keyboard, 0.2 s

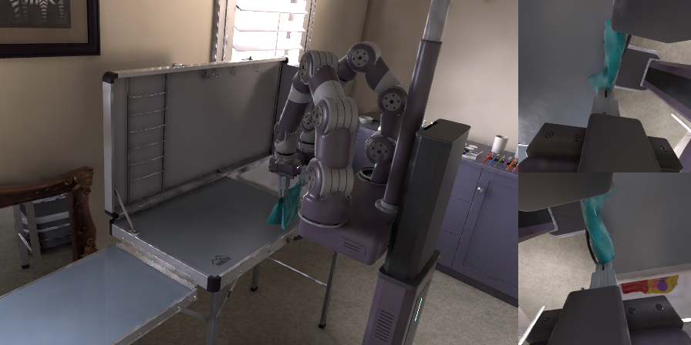R 224 627 1502, -1 100 -1, -81 0 59, 1. L 151 628 1404, 9 99 11, 82 -1 -58, 2. Base. Camera 1580, 4 37 93, 99 -11 0

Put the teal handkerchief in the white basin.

L> x2 B -6 -50 -0.1
